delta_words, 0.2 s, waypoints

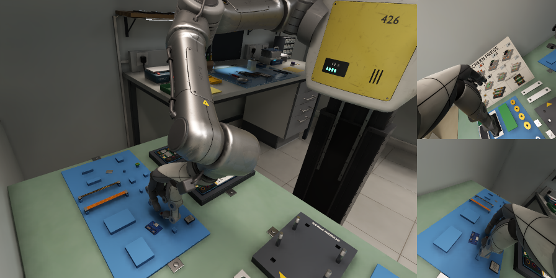R -71 395 354, -16 98 -12, -74 -3 68, 4, tips 17 36 122, 19 65 123, 6 47 80, -11 43 72. L 254 117 105, 0 100 0, 75 0 66, 104, tips 9 10 133, 25 -112 135, 7 -113 135, -11 -113 131. Base. Camera 1229, 4 50 87, 100 -7 0

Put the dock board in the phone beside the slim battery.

R left 11 down 15 near 12 cw 1 close 1t500500500i499500500m500500500r500500500 L right 0 B500500500
